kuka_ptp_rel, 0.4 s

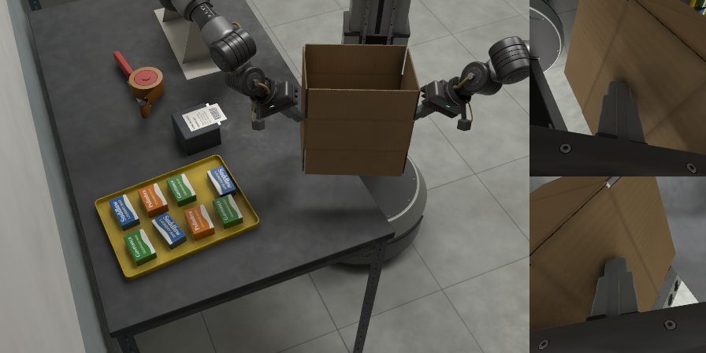R joints 83 52 -98 99 -58 29 144, 468 -240 257, -21 60 -77, -11 -80 -59, 0. L joints 64 31 -69 105 -70 4 165, 451 54 257, -17 -62 -77, 19 -79 59, 0. Torso joints 874. Base. Camera 1624 -221 1397, -64 -6 -77, -7 100 -2

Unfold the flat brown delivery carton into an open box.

R: PTP_REL {A1 0.01, A2 -0.04, A3 0.01, A4 0.00, A5 -0.01, A6 -0.02, A7 0.05}
L: PTP_REL {A1 -0.01, A2 0.04, A3 0.01, A4 -0.01, A5 0.01, A6 0.04, A7 -0.05}
SET_base({forward 1.0, left 0.0, turn_left 0.49})
